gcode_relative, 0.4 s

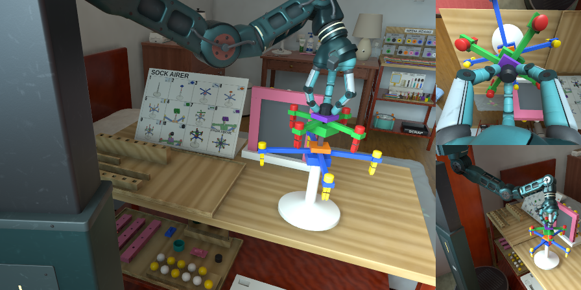R 256 -544 1092, 0 1 -100, 75 66 0, 32, tips 0 -25 152, 21 12 153, -21 12 153. Base. Camera -529 -294 1340, 91 1 -42, 3 -100 3

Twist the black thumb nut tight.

G91 G1 X-0.1 Y0.7 Z0.1 A-0.2 B-0.3 C43.3 S36.4
M100 (middle) -1.0 0.4 0.0
